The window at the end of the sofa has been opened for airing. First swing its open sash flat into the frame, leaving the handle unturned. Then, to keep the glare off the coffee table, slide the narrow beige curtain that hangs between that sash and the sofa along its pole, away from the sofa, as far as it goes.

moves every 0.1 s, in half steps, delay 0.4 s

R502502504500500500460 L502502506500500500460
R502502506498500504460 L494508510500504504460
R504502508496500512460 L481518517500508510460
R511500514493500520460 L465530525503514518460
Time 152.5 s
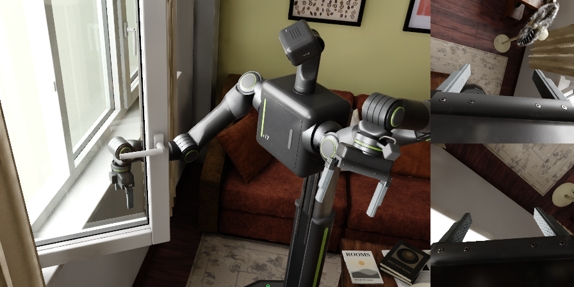C532 R426780599500600500551500414110e481751642 L576662452473590466404472503110e643641515

R517500519491500526460 L449538532507520524460
R519498523491502530460 L441544534509522526460
R521498525491502532460 L437546536509524526460
R523496527489502532460 L435550536509526526460
R525496529489502530460 L437552538511526524467
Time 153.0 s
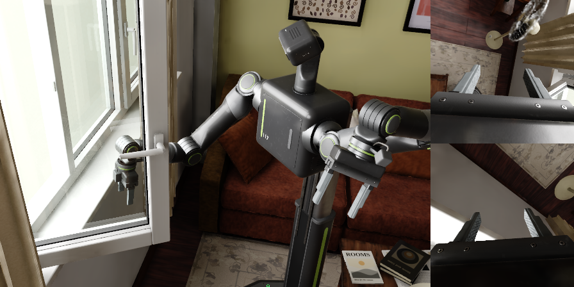C532 R428780601489599497551503414071e484756644 L569666455462588470408463510069e646646512

R527494531489502532500 L440556542513526524500
R531492533489502532500 L442560544513526524500e486588452
R537490535491502530500 L442562548511526522500e478604451
R539488533491502530500 L442568552511526522500e472600455
R533488529491502526500 L444570558511528522500
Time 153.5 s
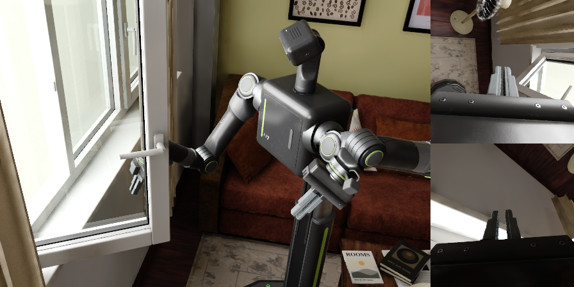C532 R434779607459591488547510412005e500771652 L551679464438578491423442525000e647661501

R527490521493504518500 L446572562511528520500
R517492513496502510500 L446570566509524518500
L445568570507522514500
R500502504500500502500 L443560572506520508500
L435550572504518502500
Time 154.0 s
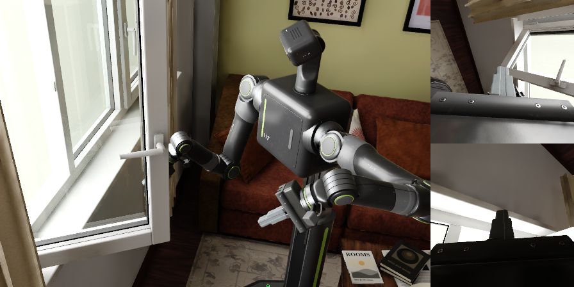C532 R444775615436575482542515411000e523782657 L534697477424563517444424535000e641686490

R500504502 L429544571502516498500
L427538573502514496500
L425534571502512494500
L425532571502510492500
L425530571504508492500
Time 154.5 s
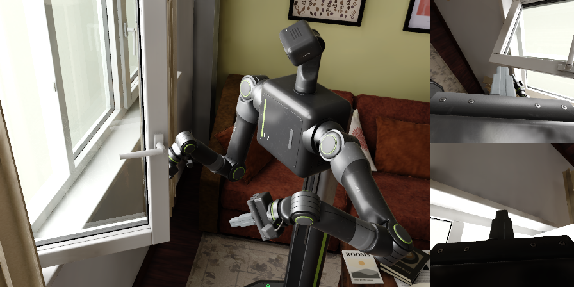C532 R445774616433572482541516410000e528783656 L517713496425556535458418539000e624718486

L425528573504508492500
L425528573502508494500
L425526573502508494500
L427524573504508494500
L429522575504506494500
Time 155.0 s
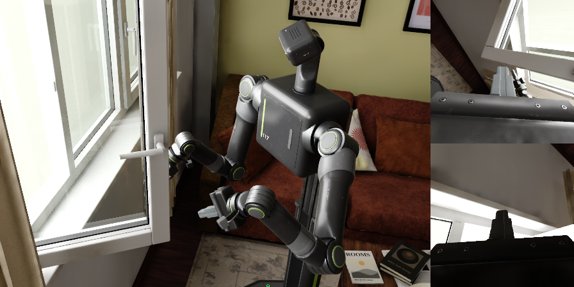C532 R445774616433572482541516410000e528783656 L496722514433559544457420541000e587742495

L437518570504506496500
L448512562502506496500
L466508549502504496500
L479504539502502498500
L489502530502502498500
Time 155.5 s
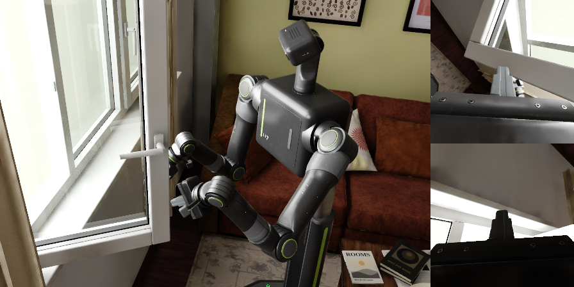C532 R445774616433573482541516410000e528783656 L475729534440561551455421542000e558750516

L493500526
L491500528502504498500
L487500538
L480502553502504500500
L473502571502504500500
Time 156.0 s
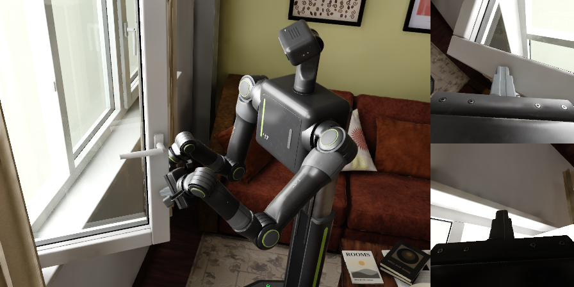C532 R445774616433573482541515410000e528783656 L468730546444563554454422542000e547751528

L465502581504504498500
L461500584504504498500
L459500582502504498500
L457500580502504498500
R504500500 L455500574
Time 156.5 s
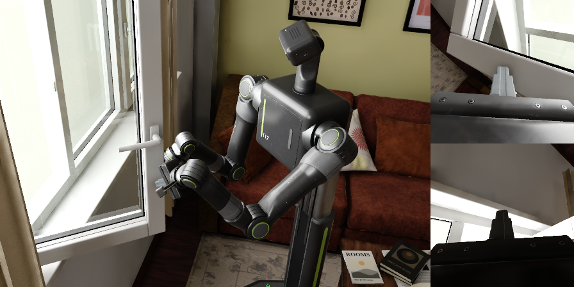C532 R445774616433573482541516410000e528783656 L462730559446562557455422542000e541751539

L453500570502502500500
L454502564
L456502558502500500500
L458500550
L460500544
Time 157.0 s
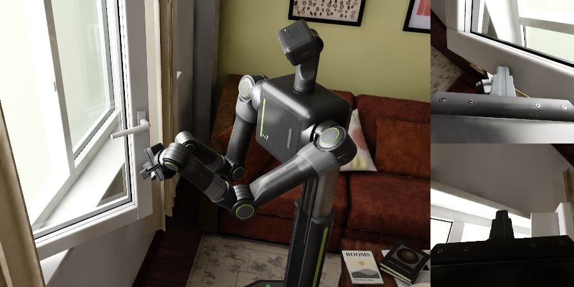C532 R445774616433573482541515410000e528783656 L449730581450562560454422542000e532746557

L463500537
L467498533
L471498527
L475500523
L481500519500498502500
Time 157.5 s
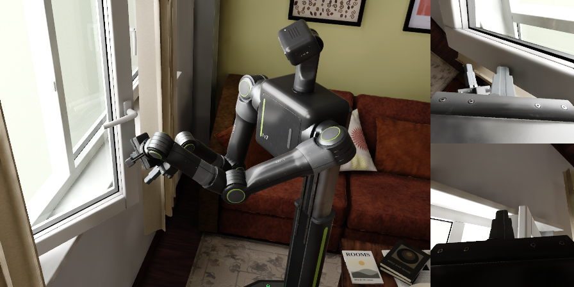C532 R444774616434573482541515410000e528783656 L437730596450562561454422542000e526738566

L487500517
L492502510
hold
hold
hold
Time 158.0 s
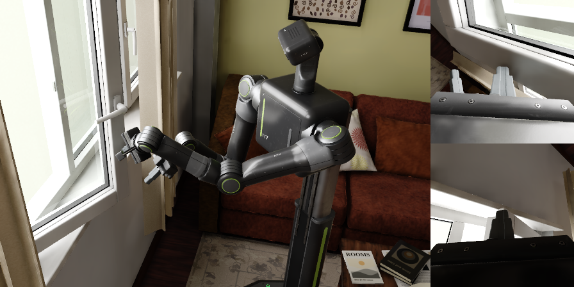C532 R444774616434573482541515410000e528783656 L429730603450561561454421541000e522731569

hold
L506500500
R506502498 L508500500
hold
hold
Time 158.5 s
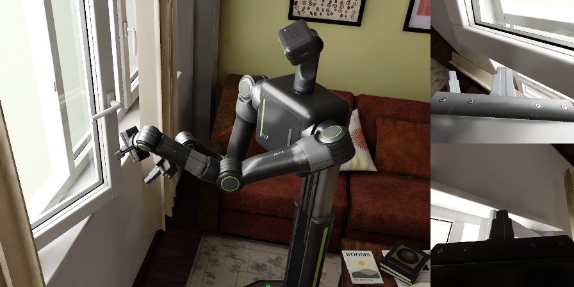C532 R445774616434573482541515410000e528783656 L428730604449561561454421541000e522729570

hold
hold
R481494487496504504500 L529500481500500498540
R457488474494508510500 L555500462500502498540
R437482462495512514500 L572502447500502498540
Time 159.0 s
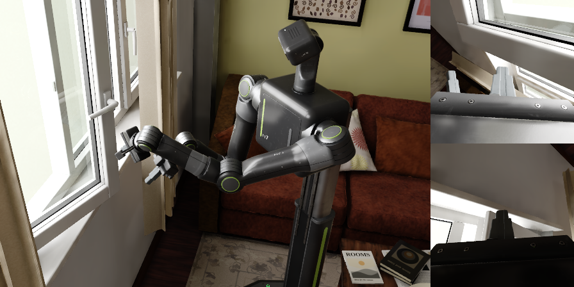C532 R445774616434573482541515410000e529783655 L428730604449561561454421541000e522730570

R424478457494516512500 L582502441500502498540
R425482471496514508500 L586502441498502498540
R436490488496512506500 L588502445498502498540
R454496504498510504500 L586502451498502498540
R470498513498506502500 L580502457500502500540
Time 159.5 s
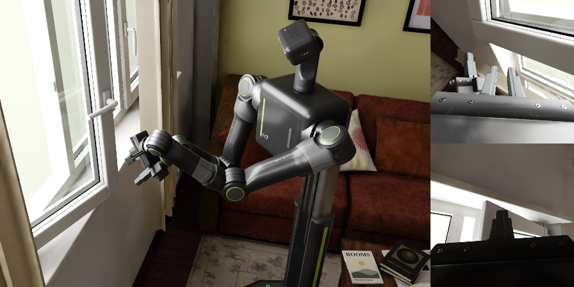C532 R434772610427567484533515407000e523781652 L439730595451562561453422542025e526737568

R479498515498504502500 L565502466500502500535
R479500515500504502500 L549504474
R473500517500504502500 L527504485
R463500523500504502500
R449502530500504502500
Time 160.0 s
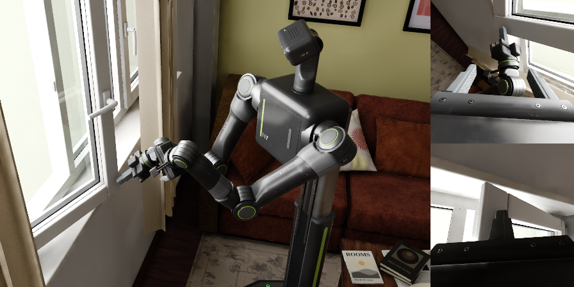C532 R419770609424564490524513404000e510776652 L460730581451563560453423543097e534750561

R441502534502506502500
R441502532
R445500528500504502500 L504500500
R451498524498506502500
R455498522
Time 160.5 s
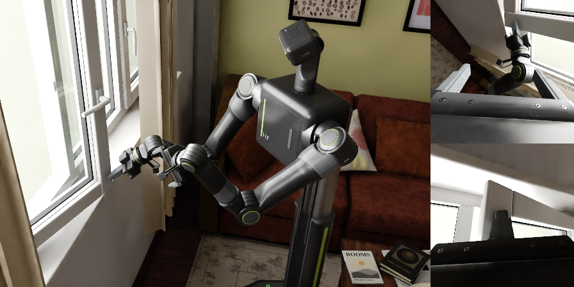C532 R408769615422563493520514403000e502774658 L465730578452563561453423543110e537753558

R457500520500504500500
R457500518
R458500512500502502500
R462498507
R466498505500502502500
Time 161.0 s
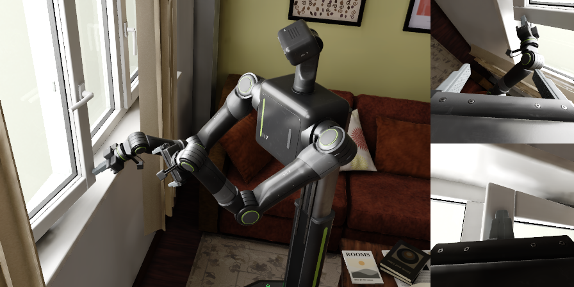C532 R393770623422562496516514402000e491767665 L465730578452563561453423543110e537753557

R470496505
R476498503
R478498505498502500500
R482500507
R486500507
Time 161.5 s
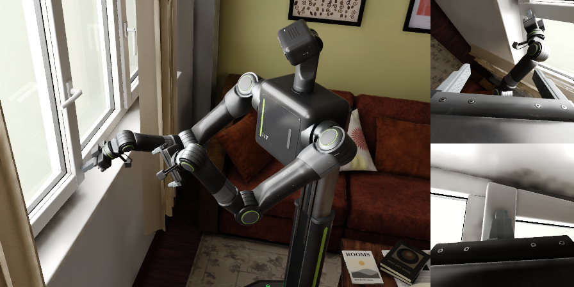C532 R381770626421562498513514402000e484761665 L464730579452563561453423543110e537753557

hold
R502500502
hold
hold
hold
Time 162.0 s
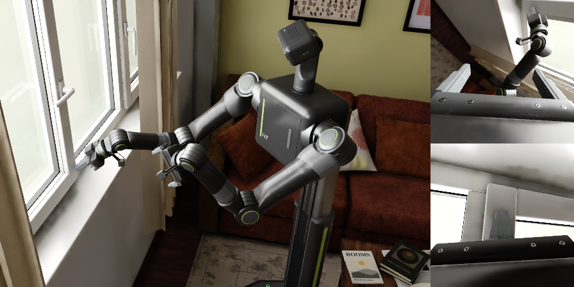C532 R375770628421562498512513402000e480757665 L464730579452563561453423543110e537753557

R498500500
R494500500
R492498500
R492498500
R492498502
R488498502
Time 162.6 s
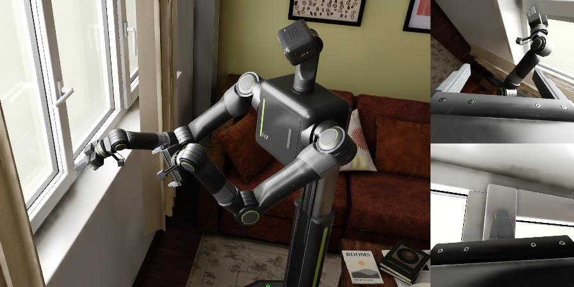C532 R375770628421562498512513402000e480757665 L465730579452563561453423543110e537753557

R484498503
R500502500
L498504500
R500502500
hold
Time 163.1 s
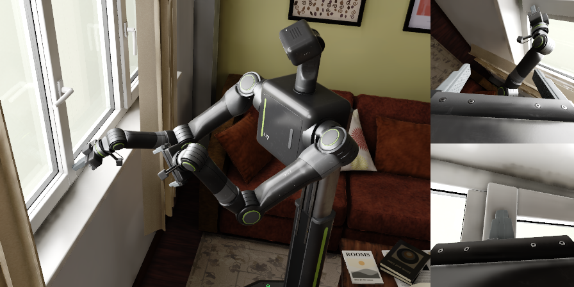C532 R374770628422562498513513402000e478755665 L465730578452563561453423543110e537753557

L504500500
hold
R508502508
R533510523500502500500
R562518540498504500500
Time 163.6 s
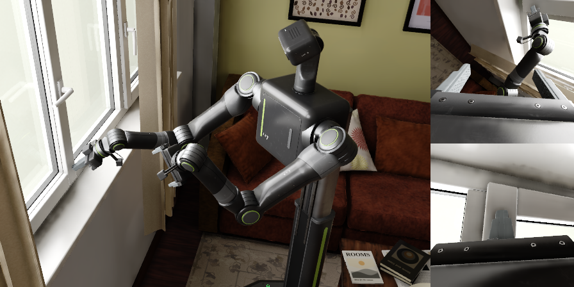C532 R374770628421562498512513402000e478755665 L465730578452563561453423543110e537753557

R582520551498504500500
R590522555498504500500
R592524555500504500500
R590526555500506500500
R588526555
R590524555500504500500
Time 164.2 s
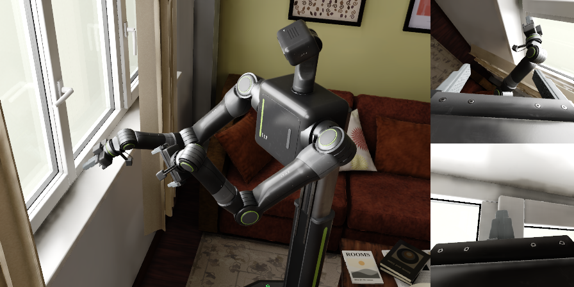C532 R384773635421562500510512401000e486763674 L464730578452563561453423543110e537753557

R592522557500506500500
R592522559500506500500
R590522557500506500500
R590522557
R588522557500504498500
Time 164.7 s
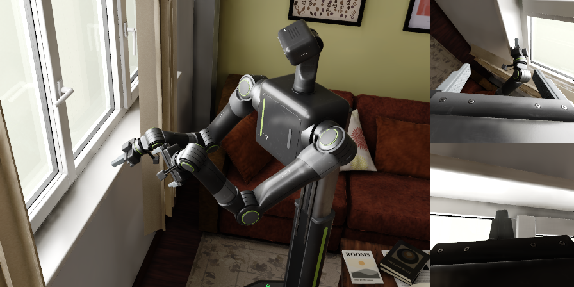C532 R409779650421562502506512401000e505773692 L464730578452563561453423543110e537753557

R588522559500506498500
R586520561502506500500
R584520563502506500500
R583520567502506500500
R575518573502506500500
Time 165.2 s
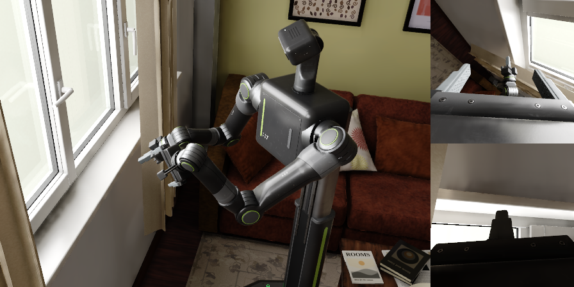C532 R433785666422562506502511401000e527775710 L465730579452563561453423543110e537753557

R565520582504508498500
R553522590504508498500
R542522597504508500500
R532520601506508500500
R526520603508508500500
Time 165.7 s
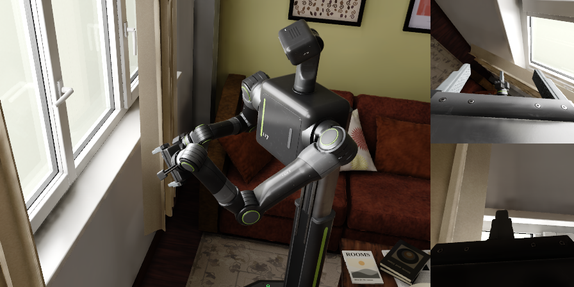C532 R456790684423562511496513401000e550765729 L465730578452563561453423543110e537752557

R522518603506510500500
R518516603506510500500
R516516603506508500500
R516516605506508502500
R514514606506508502500
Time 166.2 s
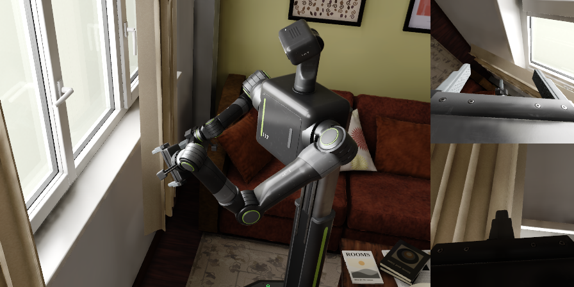C532 R467795711424563520489518402000e557739749 L465730579452563561453423543110e537752557

R512512606504508500500
R512510608504508500500
R510508608506506502500
R506506606506506502500
R506502606504508502500
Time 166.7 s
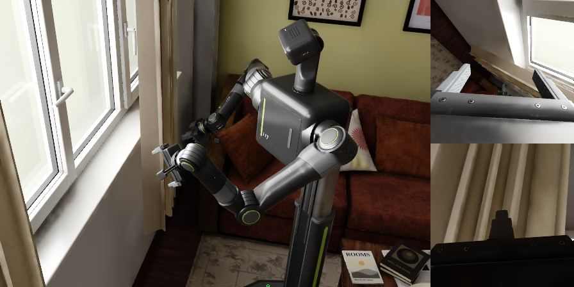C532 R471799739426561529482523404000e554718757 L465730579452563561453423543110e537752557

R506498606504508502500
R504496606506508504500
R504490606506508504500
R504484606506508502500
R504478604506508502500
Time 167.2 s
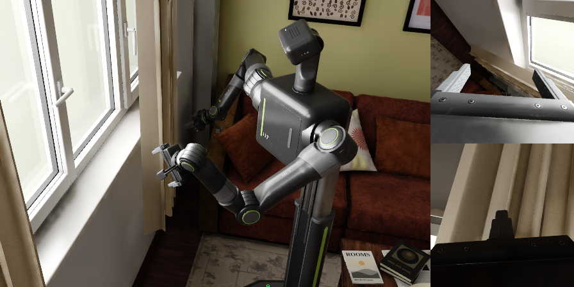C532 R473801769428559536476526407000e551708759 L465730579452563561453423543110e537752557

R504470602506508504500
R502464600508508504500
R502462598508508504500
R499462588508508504500
R493468568506508502500
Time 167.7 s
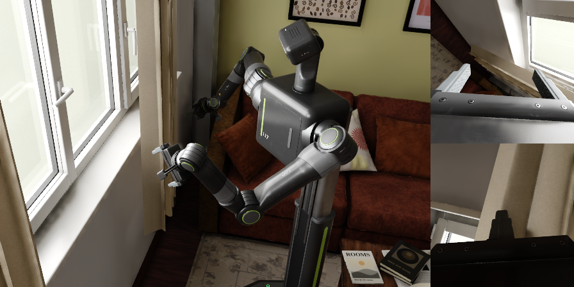C532 R473798798429556544469531410000e549706759 L465730579452563561453423543110e537752557

R490478546504506502500
R495490520
R500498504
hold
hold
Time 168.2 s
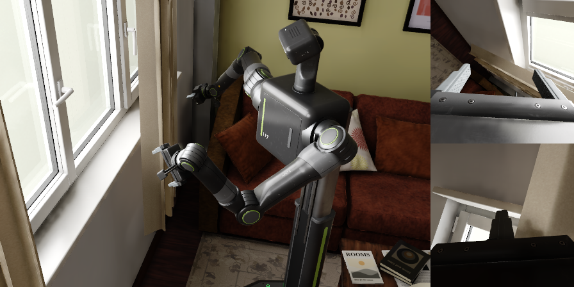C532 R472788823431551552462535415000e545706759 L465730579452563561453423543110e537752556

R480498503500502502500
R456496506500502504500
R448496500500502504500 L502502500
R456498494498502504500
R469500481496498504500
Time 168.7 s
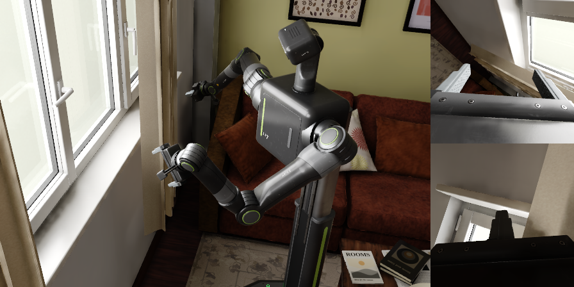C532 R471786826432550553461536415000e544707759 L465730578452563561453423543110e537753556

R485500471496496504500
R493500460496496502500
R490500442494494502500
R485500419492490500500
R482500399490488500500
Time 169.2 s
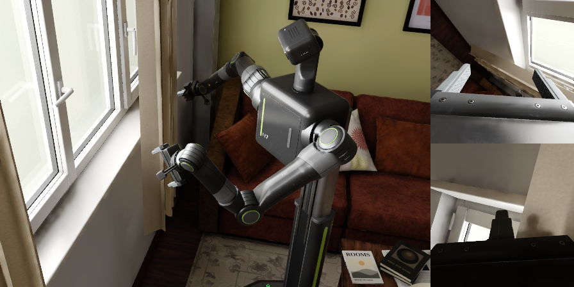C532 R459786825431549553459533415000e538712758 L464730579452563561453423543110e537753556

R480498389492490500500
R480498389492492500500
R480498391492492500500
R482498393494494500500
R482498393494494498500
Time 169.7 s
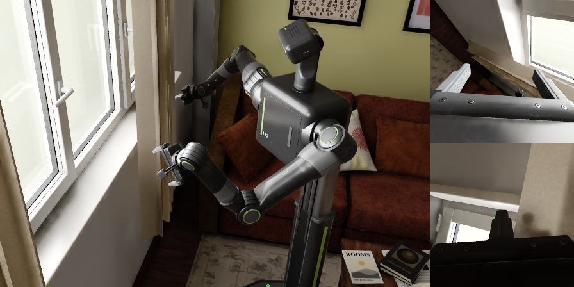C532 R456786811427551546463527411000e538704759 L465730579452563561453423543110e537753556

R482498391494494498500
R480498389494494498500
R480498389494494498500
R480496389494494498500
R480496389494494498500
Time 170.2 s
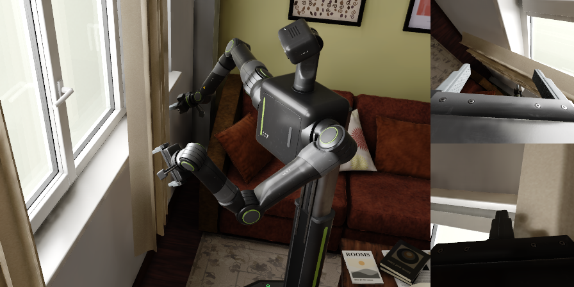C532 R451787785425553539468521408000e531696758 L465730579452563560453423543110e537753556

R480496389492494500500
R480496389492492500500
R480494393492492500500
R478494401492494500500
R483494421494494500500
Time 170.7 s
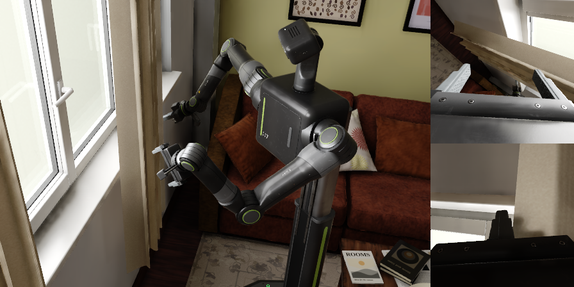C532 R446787758424557533471517406000e527697757 L465730579452563560453423543110e537753556

R488494442
R493496466
R495496480
hold
hold
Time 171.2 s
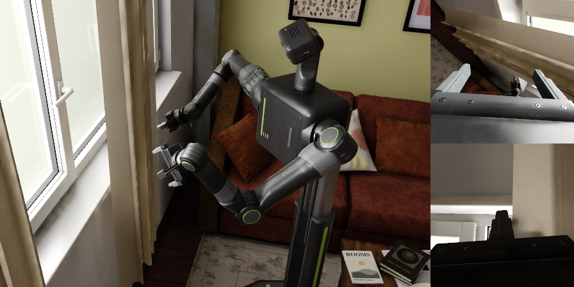C532 R442787735423559526475510404000e529710756 L465730579452563560453423543110e537753556

R495496486
R495496482
R495496478
R495496476
R495496476
R495496478
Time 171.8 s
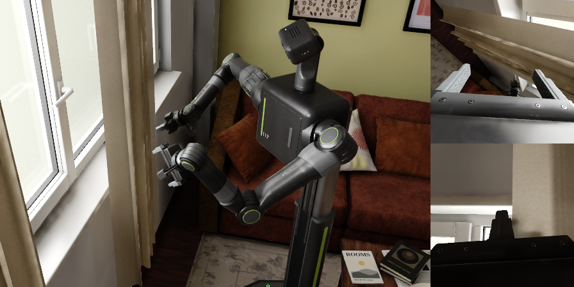C532 R441787733423559525476510403000e529713756 L465730579452563561453423543110e537753556

R495496478
R493496476
R493496476
R493496476
R493496476
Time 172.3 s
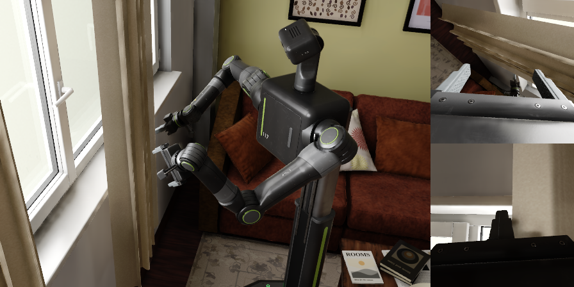C532 R440787730423559525476510403000e530716756 L465730579452563561453423543110e537753556

R493496470
R493494466
R500498492500498500500
R498498492
hold
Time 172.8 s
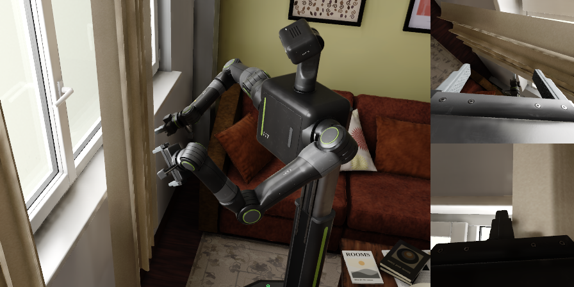C532 R440787728423559526475510404000e530720755 L465730579452563561453423543110e537753556

R498498490 L502502502
hold
hold
R520500493498496500500
R544502498
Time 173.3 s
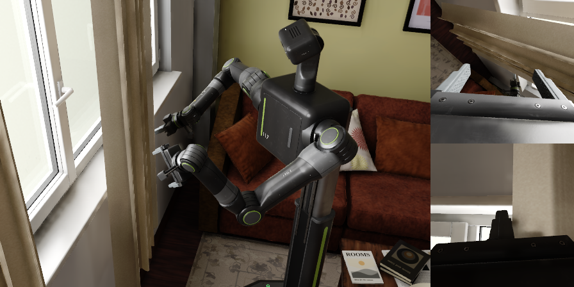C532 R440787728423559526475510404000e530718755 L465730578452563560453423543110e537753555

R570506507
R583508515502502498540
R581508513500502498540 L506498506
R570508503500500498540
R554506498500500500540
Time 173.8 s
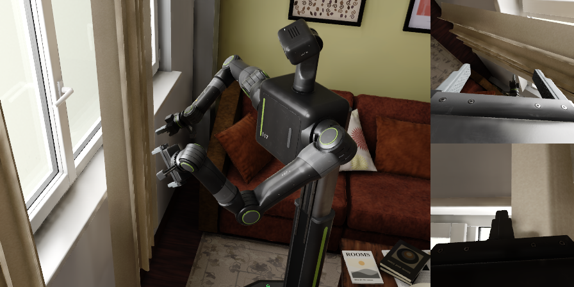C532 R443787727423559523477509403000e531714756 L464731578452563561453423543110e537753556

R538504495500500500540
R520502493500500500540
R508502496500500500540
R502502498500500500540
R502502500500500500540
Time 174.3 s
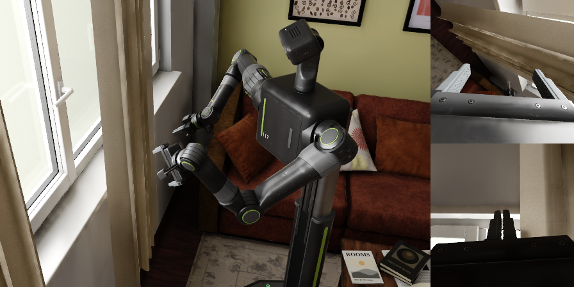C532 R463788729424560524477509403011e541709759 L465730579452563561453423543110e537753557

R504500500500500500540
R504500500500500500528
hold
R502502498
hold
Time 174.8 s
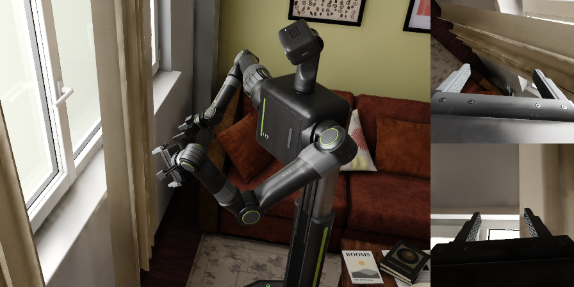C532 R465788729424560524477509403083e543710759 L464730578452563561453423543110e537753557

hold
hold
hold
hold
hold
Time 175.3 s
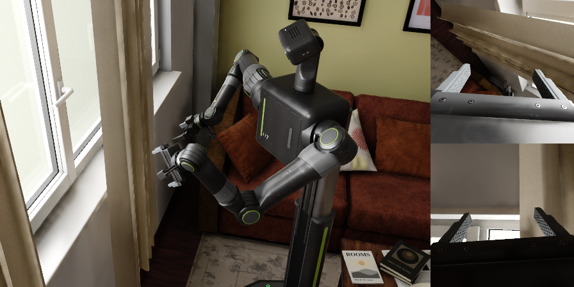C532 R465788729424560524477509403110e542709759 L465730578452563561453423543110e537753557

hold
hold
hold
hold
hold
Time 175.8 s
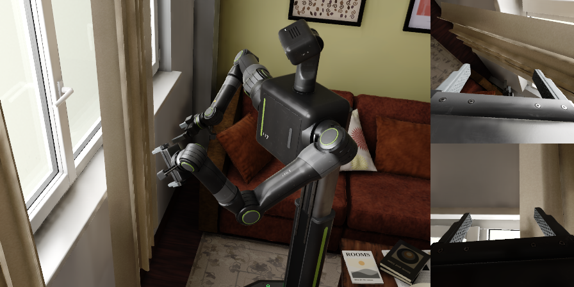C532 R465788729424560524477509403110e542709759 L465730579452563561453423543110e537753557

hold
hold
hold
hold
hold
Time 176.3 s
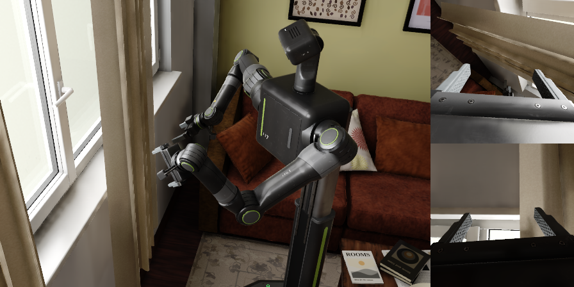C532 R465788729424560524477509403110e542709759 L465730579452563561453423543110e537753557

done
